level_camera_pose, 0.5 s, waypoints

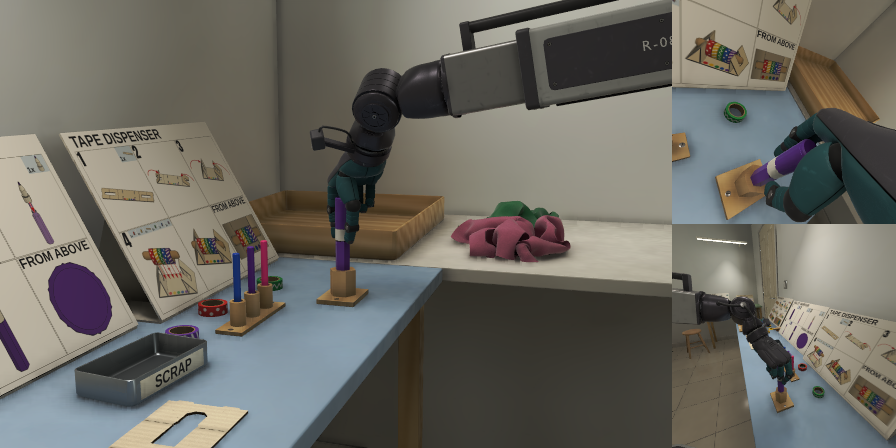R 12 210 1116, -1 100 -1, -30 1 96, 29, tips 15 26 122, 23 69 123, 6 70 123, -9 31 78, -18 32 70. Base. Camera 1117, 0 17 98, 100 1 0
R503553529499600499470501596029t500500500i500500500m500500500r500500500l500500500 B500500500

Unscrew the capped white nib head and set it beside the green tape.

R502553529499600501572500569029r501500499l501501500
